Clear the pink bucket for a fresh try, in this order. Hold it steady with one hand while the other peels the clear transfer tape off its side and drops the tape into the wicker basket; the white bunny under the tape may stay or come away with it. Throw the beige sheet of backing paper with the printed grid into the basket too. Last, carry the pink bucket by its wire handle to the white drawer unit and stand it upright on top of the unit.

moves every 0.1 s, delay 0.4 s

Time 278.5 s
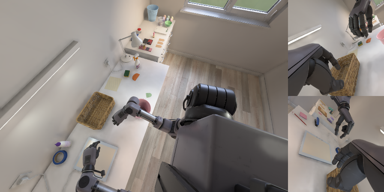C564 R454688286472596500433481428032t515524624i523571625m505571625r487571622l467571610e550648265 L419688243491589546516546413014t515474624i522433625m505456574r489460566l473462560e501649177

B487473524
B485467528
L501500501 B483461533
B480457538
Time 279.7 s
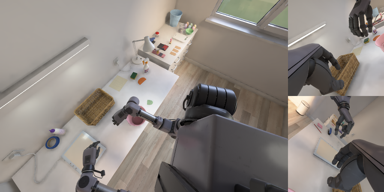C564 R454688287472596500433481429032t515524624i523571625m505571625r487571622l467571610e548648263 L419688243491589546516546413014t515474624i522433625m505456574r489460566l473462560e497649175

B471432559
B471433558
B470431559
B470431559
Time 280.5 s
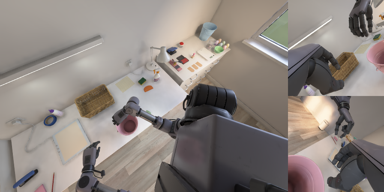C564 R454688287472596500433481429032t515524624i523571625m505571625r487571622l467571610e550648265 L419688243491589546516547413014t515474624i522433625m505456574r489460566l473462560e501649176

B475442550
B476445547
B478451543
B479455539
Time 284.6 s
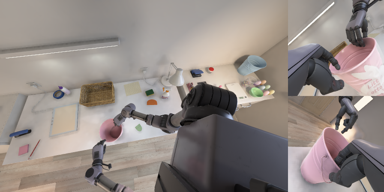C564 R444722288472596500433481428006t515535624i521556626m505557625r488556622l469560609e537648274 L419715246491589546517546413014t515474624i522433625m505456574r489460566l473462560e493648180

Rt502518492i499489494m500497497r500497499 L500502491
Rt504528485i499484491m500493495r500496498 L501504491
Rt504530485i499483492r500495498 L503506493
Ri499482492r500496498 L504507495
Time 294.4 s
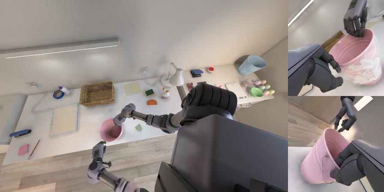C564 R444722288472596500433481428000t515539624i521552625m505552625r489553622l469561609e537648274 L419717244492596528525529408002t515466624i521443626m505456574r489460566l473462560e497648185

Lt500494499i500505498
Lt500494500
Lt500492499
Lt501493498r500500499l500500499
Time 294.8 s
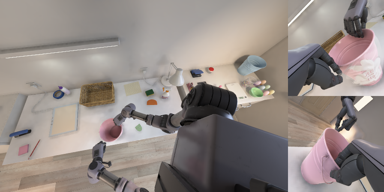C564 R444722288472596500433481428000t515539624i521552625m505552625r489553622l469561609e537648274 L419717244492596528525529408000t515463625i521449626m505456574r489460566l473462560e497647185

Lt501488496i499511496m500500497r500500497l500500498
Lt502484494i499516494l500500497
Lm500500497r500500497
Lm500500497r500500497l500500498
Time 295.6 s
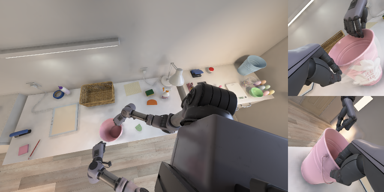C564 R444722288472596500433481428000t515539624i521552625m505552625r489553622l469561609e537648274 L419717244492596528525529408000t513459625i521449626m505456571r489460563l473462557e497647185

Lm500500497r500499497l500499498
L500500500t504483494i499517493m500500497l500499498
L504502497502499500500t504480492i498520490l500499498
L509505493504499499500t504479492i498521490m500499498r500499499
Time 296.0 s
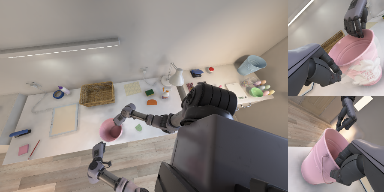C564 R444722288472596500433481428000t515539624i521552625m505552625r489553622l469561609e537648274 L419717244492596528525529408000t513459625i521449626m505456567r489460559l473462554e497647185

L512508491505499499500l500499499
L511507491505498499500m500499499r500499499l500499499
L512507491505498499500r500499499
L513507491505498499500
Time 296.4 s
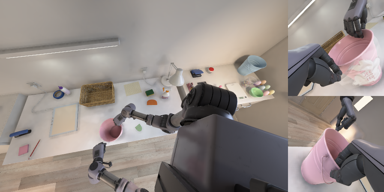C564 R444722288472596500433481428000t515539624i521552625m505552625r489553622l469561609e537648274 L421718243493595531526532409000t512458624i521450625m505456564r488458557l472461552e498648183

L514508490506498498500
L515508490506498498500
L516508490506498498500
L518507491506497497500
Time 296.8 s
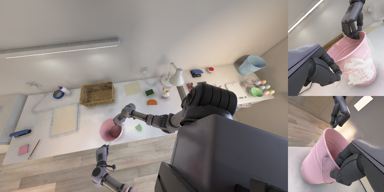C564 R444722288472596500433481428000t515539624i521552625m505552625r489553622l469561609e537648274 L425720239493593537528537412000t512457624i521450626m505455563r488457556l472460551e501649179

L519507491506498497500
L520507492505499497500
L521507494504499496500
L521507495504500496500
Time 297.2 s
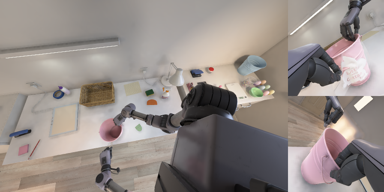C564 R444722288472596500433481428000t515539624i521552625m505552625r489553622l469561609e537648274 L433724235495589545533544417000t512457624i521450626m505455563r488457555l472460551e506649171

L521507495504500496500
L520506495504500497500
L514504497503500498500
hold
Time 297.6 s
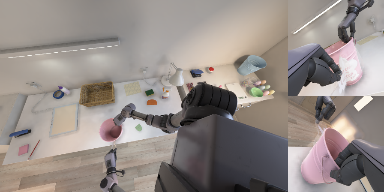C564 R444722288472596500434481428000t515539624i521552625m505552625r489553622l469561609e537648274 L441726233498586551537548420000t512457624i521450626m505455563r488457555l472460551e509649168

hold
L500500501
hold
hold
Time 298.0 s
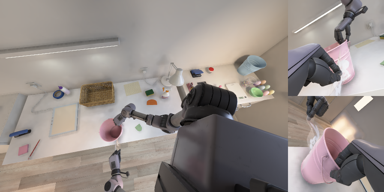C564 R444722288472596500434481428000t515539624i521552625m505552625r489553622l469561609e537648274 L448729231501584554539550422000t512457624i521450625m505455563r488457555l472460551e512649165

hold
hold
hold
hold
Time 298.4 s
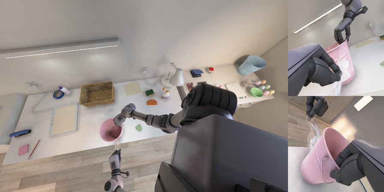C564 R444722288472596500434481428000t515539624i521552625m505552625r489553622l469561609e537648274 L448729231501584554538550422000t512457624i521450625m505455563r488457555l472460551e512649165

hold
Rt505529486i498481491m500495498r500494497
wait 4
L510501502501500499500i498520491
L520503504501501497500t505482493i498518491
L525505505501501496500t505483494i499517492
L523505505502501497500
L523504504502501497500t505484494
L525504504501502497500i499517493
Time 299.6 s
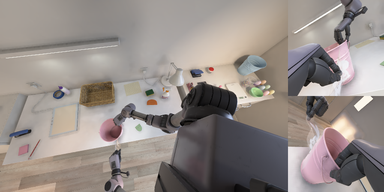C564 R444722288472596500434481428000t516539624i521552625m505552625r489553622l469561609e537648274 L451729232502583555539550423000t512458624i521451625m505455563r488457555l472460551e514648166

L524504505501502497500
L523504505502502497500i499516493
L523503504502501496500
L524501503501502496500t505484494
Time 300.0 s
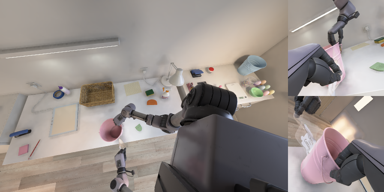C564 R444722288472596500434481428000t516539624i521552625m505552625r489553622l469561609e537648274 L460731234507582557540550423000t512457624i521450626m505455563r488457555l472460551e518648166

L525498502500503497500
L524496500499504498500
L523493499499505498500
L521490499499506498500
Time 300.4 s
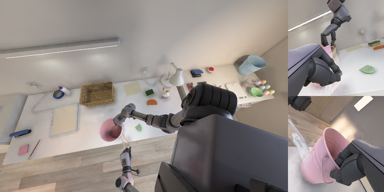C564 R444722288472596500434481428000t516539624i521552625m505552625r489553622l469561609e537648274 L471732236512581558541549423000t512458625i521451625m505455563r488457555l472460551e523647168

L518484498499506499500
L515478496498505499500
L510472495497505499500
L505469495497505500500
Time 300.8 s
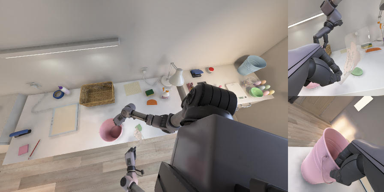C564 R444722288472596500434481428000t516539624i521552625m505552625r489553622l469561609e537648274 L482730236519581556537547420000t512458624i521451625m505455563r488457555l472460551e532645168

L502468495497505501500
L501469496497505500500
L500481498
L500493499
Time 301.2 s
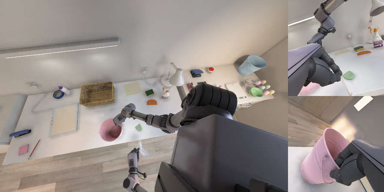C564 R444722288472596500434481428000t516539624i521552625m505552625r489553622l469561609e537648274 L488720234524582551531544416000t511458624i521451625m505455563r488457555l472460551e542642167

hold
hold
L499500500
hold
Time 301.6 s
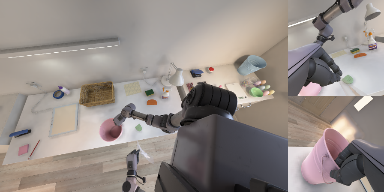C564 R444722288472596500433481428000t516539624i521552625m505552625r489553622l469561609e537648274 L489709232526584547527541413000t511458624i521451625m505455563r488457555l472460551e546640168

L499500500
hold
L499500500
hold
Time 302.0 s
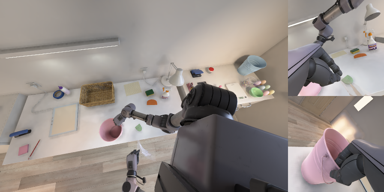C564 R444722288472596500433481428000t516539624i521552625m505552625r489553622l469561609e537648274 L489710232526584547527541413000t511458624i521451625m505455563r488457555l472460551e546640168

hold
hold
Rt504528486m500495497r500496498
hold
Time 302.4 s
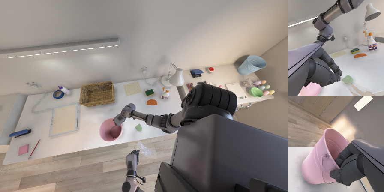C564 R444722288472596500433481428000t516539624i521552625m505552625r489553622l469561609e537648274 L488710232526584547527541413000t511458624i521451625m505455563r488457555l472460551e546640168

hold
hold
hold
hold
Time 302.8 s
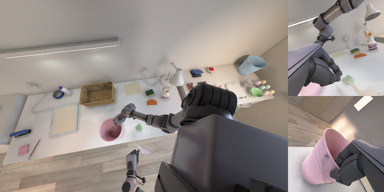C564 R444722288472596500433481428000t516539624i521552625m505552625r489553622l469561609e537648274 L488710232526584547527541413000t511458624i521451625m505455563r488457555l472460551e546640168

hold
hold
hold
Rt503523490i499484493m500496498r500497499 L494487501500498500500
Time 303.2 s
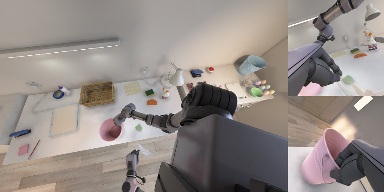C564 R444722288472596500433481428000t516539624i521552625m505552624r489553621l469561609e537648274 L488710232526584547527541413000t511458624i521451625m505455563r488457555l472460551e546640168

Rt501509497i500494498m500498499r500499500 L488474501500496500500t505486496i499513495
Rt500499500i500501500m500501500r500501500 L486469500500495500500t505488496i499511495
Rl500501500 L486469500500494500500t505489497i499510496
Ri500501500m500501500r500501500l500502500 L486469501500494500500t505488497
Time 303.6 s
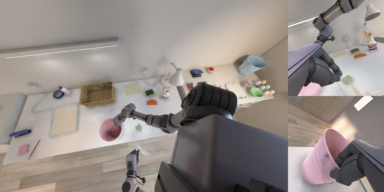C564 R444722288472596500433481428000t516539624i521552625m505552624r489553621l469561609e537648274 L488710232526584547527541413000t511458624i521451625m505455563r488457555l472460551e546640168

R500498500t500500499i500501500m500501500r500501500 L486469501500494500500t505488497
R502490500t500498500i500502500m500503500r500503500l499503500 L486470501500495500500t505489497i499509496r500500501
R506480500t500494499i501507499m500507500r499508500l499506500 L485470501500495500500m500500501l500500501
R510470500t500489500i501511500m500511500r499510500l498509500 L483470501500494500500
